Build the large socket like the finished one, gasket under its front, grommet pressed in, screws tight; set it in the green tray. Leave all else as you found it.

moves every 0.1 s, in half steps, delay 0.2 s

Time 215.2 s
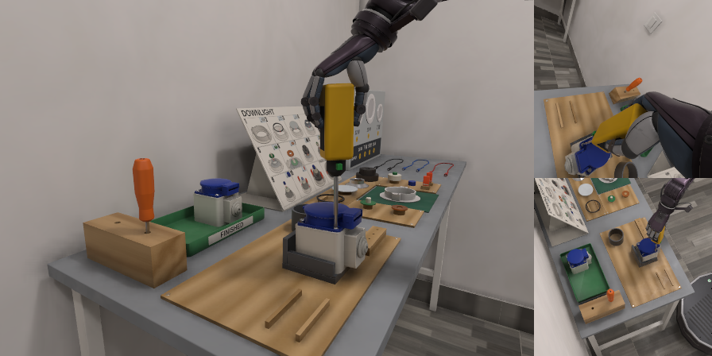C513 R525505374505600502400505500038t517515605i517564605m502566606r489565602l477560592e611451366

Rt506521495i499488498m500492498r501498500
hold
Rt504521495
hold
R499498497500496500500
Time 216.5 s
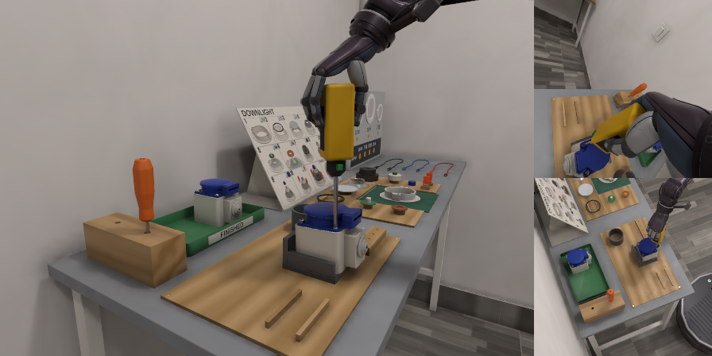C513 R525505374505600502401505490037t517515605i516564605m503565606r488563603l477560592e611454367

R499498497500498500500t496521495r502497499
R501498498498488499500
R501498498498480499500
R499498497500482500500t496521495r501497500
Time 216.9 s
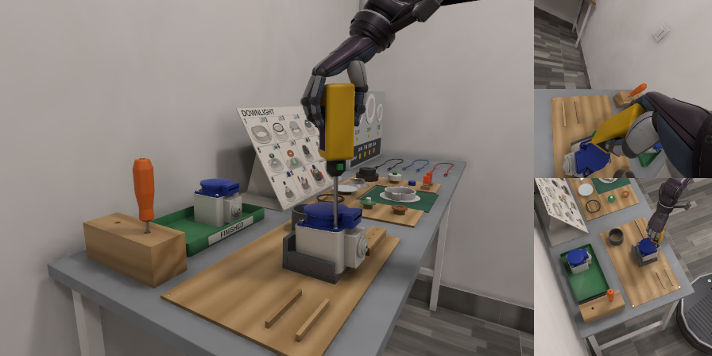C513 R525505374505600502401505488037t515515605i516564605m503565606r489564602l477560592e611454367

R499498497
R499498497500498500500
hold
hold
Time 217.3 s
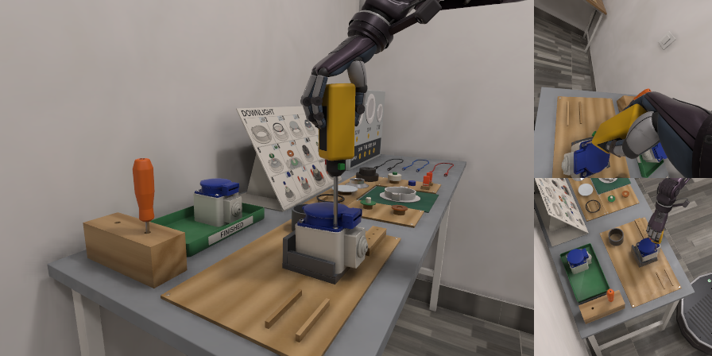C513 R526505374504600502402505480038t514515605i516564605m503565606r489564603l477560592e611457368

hold
R499496497
R499494497500502500500t497521495i501489498
R499494497500504500500
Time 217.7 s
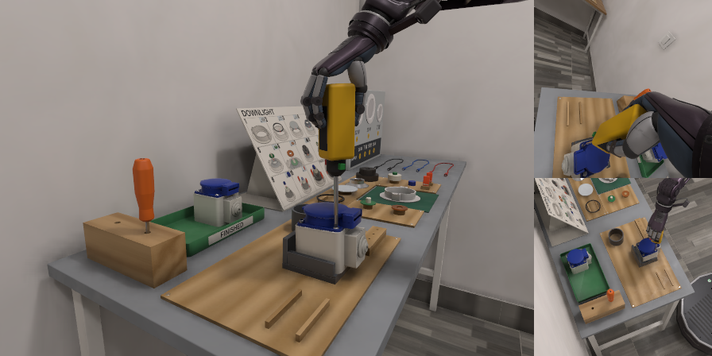C513 R526505374504600502402505480038t513514605i516564605m503565606r489565603l477560592e611457369

R499494497
R499492497500502500500
hold
R499490497
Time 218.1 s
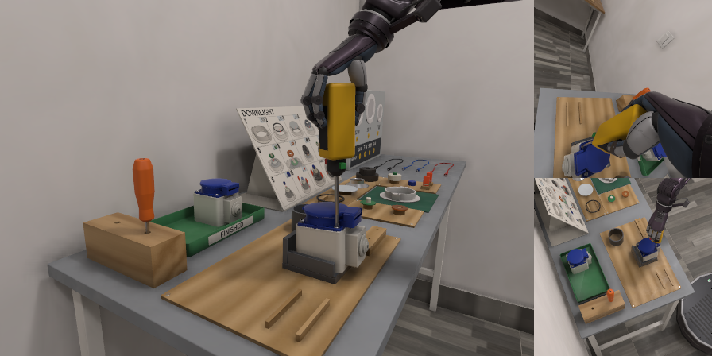C513 R526505374505600502402505482038t512514605i518563605m503566606r489565603l477560592e611456368

R497488497
R497488497
R499490497
R499490497
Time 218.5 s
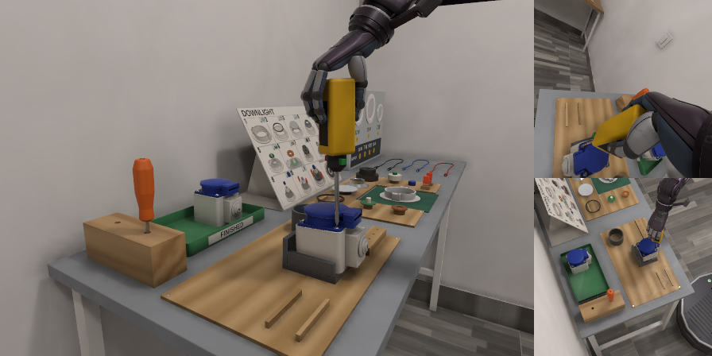C513 R525503374504600502402505482038t512514605i518563605m503566606r489565603l477560592e611456368

hold
hold
hold
hold
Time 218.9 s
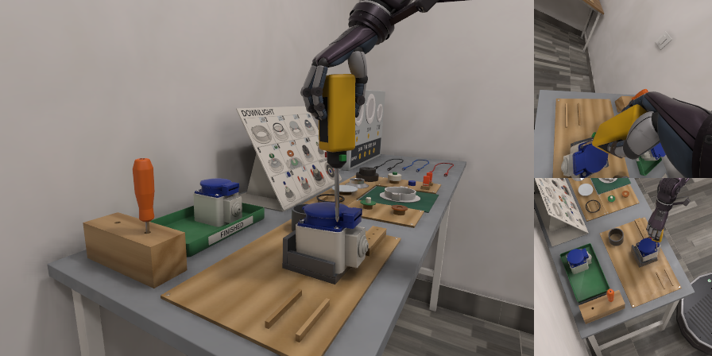C513 R525502374504600502402505482038t511514605i518563605m503566606r489565603l477560592e611456368

hold
R499490497502510501500
R500480496504520501500
R500474494504530501500
R498472495503534503500
R488478502503536503500e496454477
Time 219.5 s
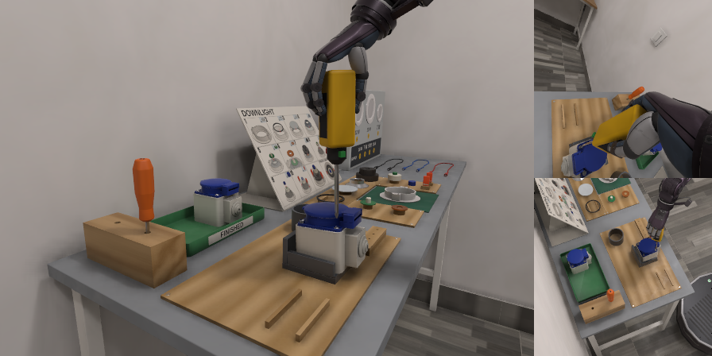C513 R525499374504600503400504494038t511514605i518563605m503566606r489565603l477560592e612452366

R477486508504536501500
R468494515503536499500t500521495i499490498r501495499
R463498518503536499500
R461498521502538501500
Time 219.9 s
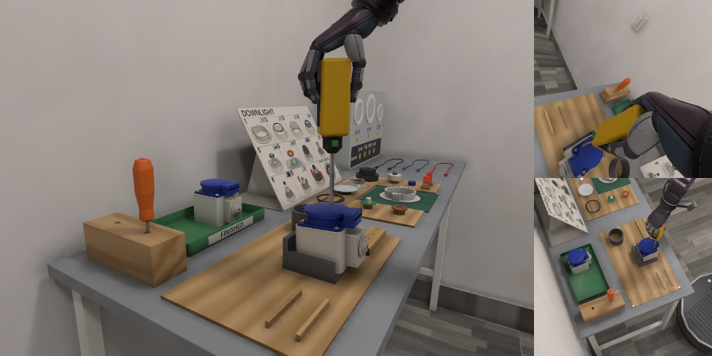C513 R522497376504600504402503519038t511514605i518563605m503566606r489565603l477560592e609443362

R462498519502538501500
R466498516502534501500
R469500513502530501500
R476508512502522501500
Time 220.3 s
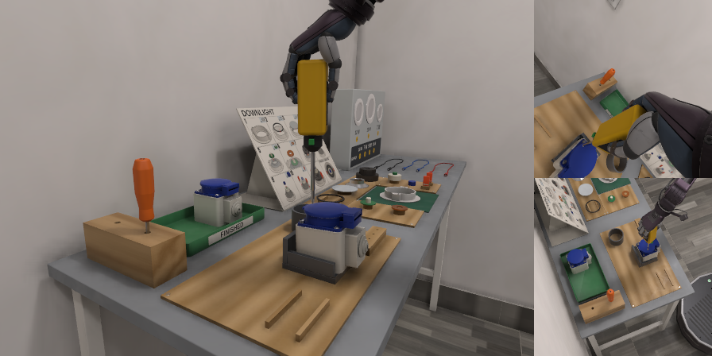C513 R515497380505600503409503542038t512514605i517563605m503565606r489565603l477560592e599435362

R484514507500514500500
R495510502
hold
R501498496
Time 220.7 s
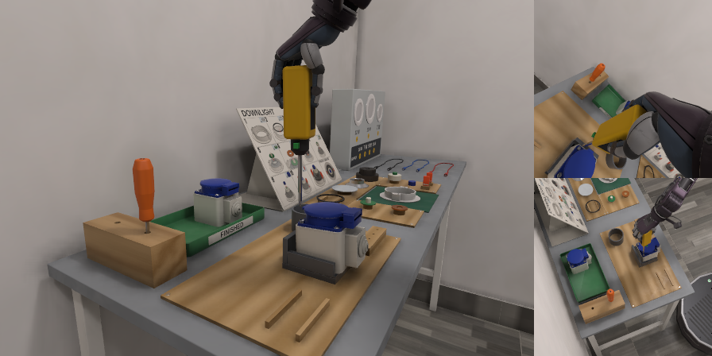C513 R511499382506600503415503552038t512514605i517563605m503566606r489565603l477560592e593432363

hold
hold
hold
R500510500499502497500
R502524501
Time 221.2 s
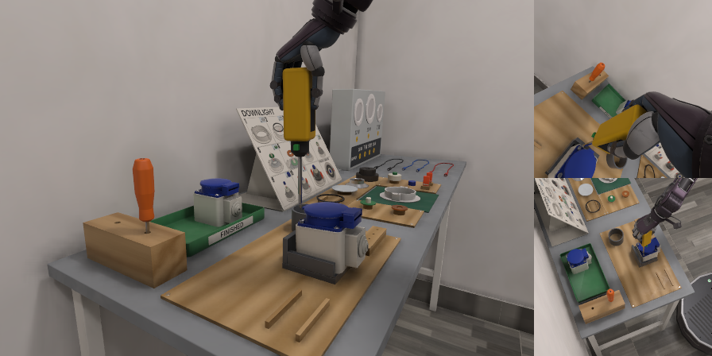C513 R512499382505600503415503552038t512514605i517563605m503565606r489565603l477560592e593432363

R503528499499502497500e489502506
R501522496t501522495e491502505
R500516496e494504504
R500514496e496506505
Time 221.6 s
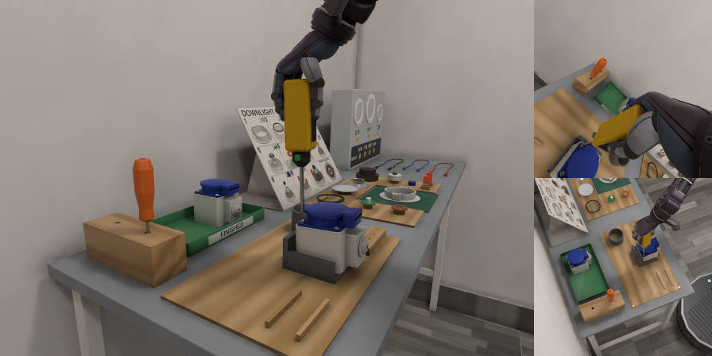C513 R512504383507600502416505553038t512514605i517563605m503565606r489565603l477560592e591433364

R501510498e499504504
Re499504504
hold
hold
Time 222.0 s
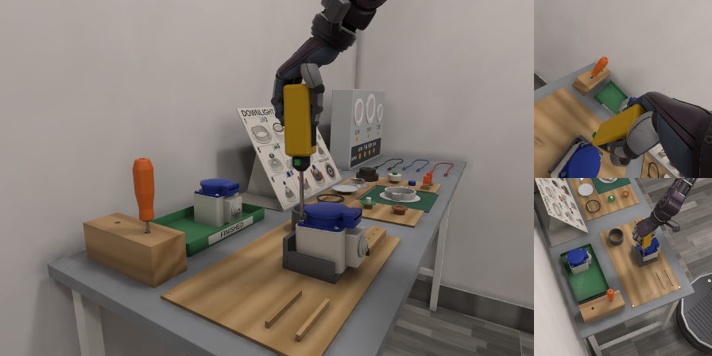C513 R512505382507600502415504553038t512514605i517563605m503565606r489565603l477560592e590433365

hold
hold
hold
hold
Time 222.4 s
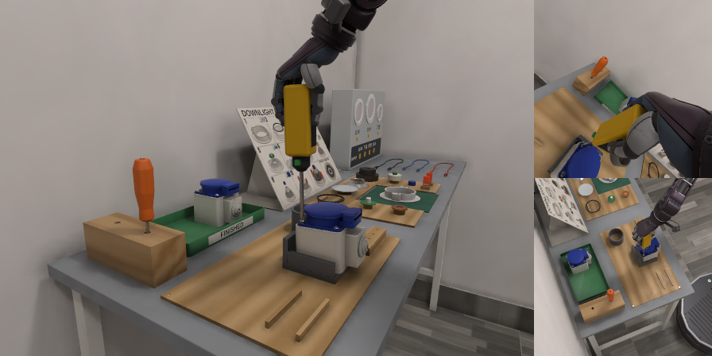C513 R512505382507600502415504553038t512514605i517563605m503565605r489565603l477560592e590433365

hold
hold
hold
hold
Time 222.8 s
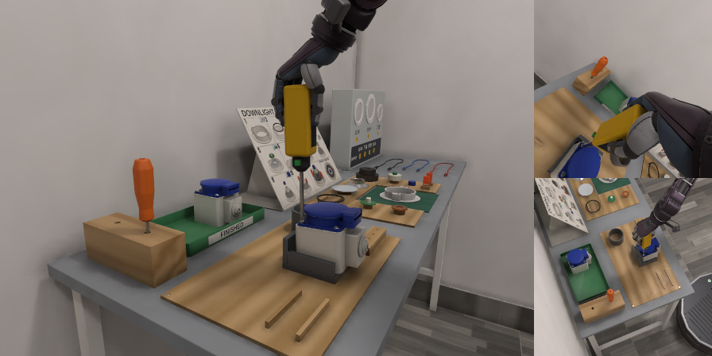C513 R512506382507600502415504553038t512514605i517563605m503565606r489565603l477560592e590433365

R499508497
hold
R501508498
hold
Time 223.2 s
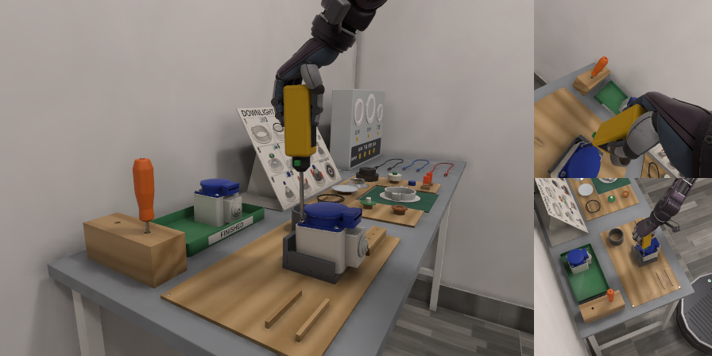C513 R512506382507600502415504553038t512514605i517563605m503565605r489565603l477560592e590433365

hold
hold
hold
hold
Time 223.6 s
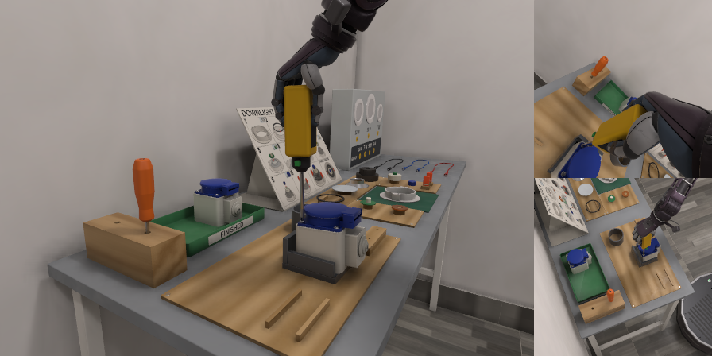C513 R512506382507600502415504553038t512514605i517563605m503565605r489565603l477560592e590433365

R501508498
hold
hold
R498510499
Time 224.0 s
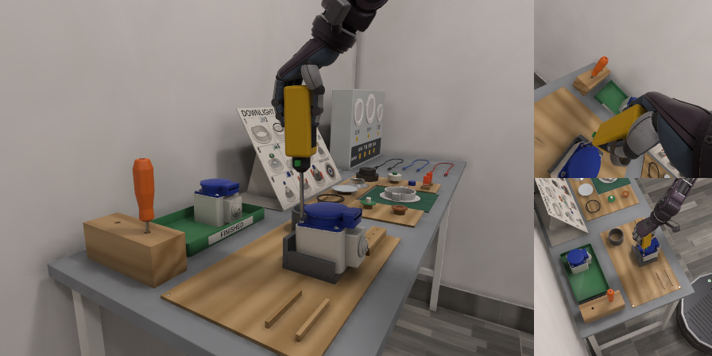C513 R512506382507600502415504553038t512514605i517563605m503565605r489565603l477560592e591433365

hold
hold
hold
hold
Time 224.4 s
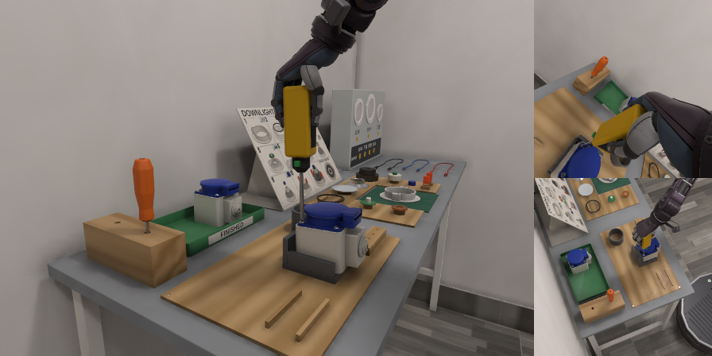C513 R512506382507600502415504553038t512514605i517563605m503565605r489565603l477560592e590433365

hold
hold
R501510498
hold
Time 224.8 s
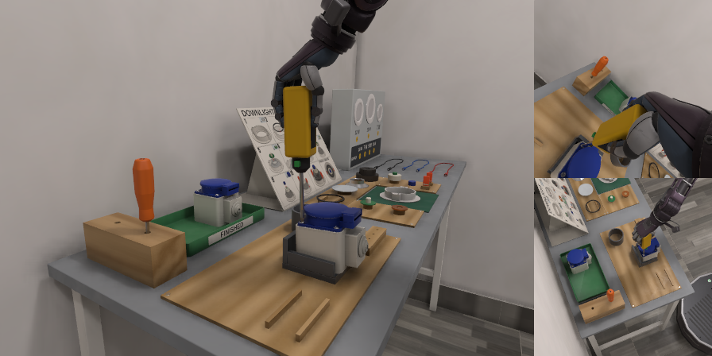C513 R512506382507600502415504553038t512514605i517563605m503565605r489565603l477560592e590433365

hold
hold
hold
hold
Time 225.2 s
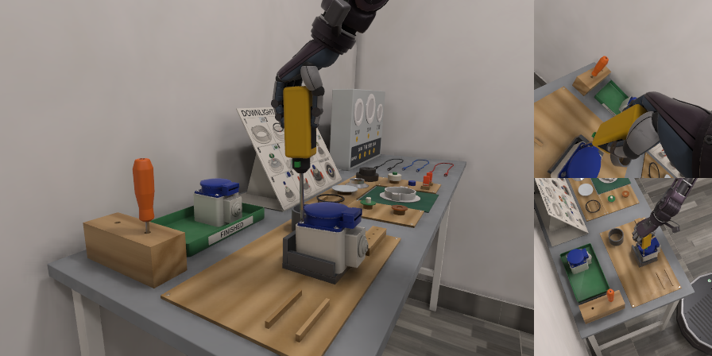C513 R512506382507600502415504553038t512514605i517563605m503565605r489565603l477560592e590433365

hold
R501508498
hold
hold
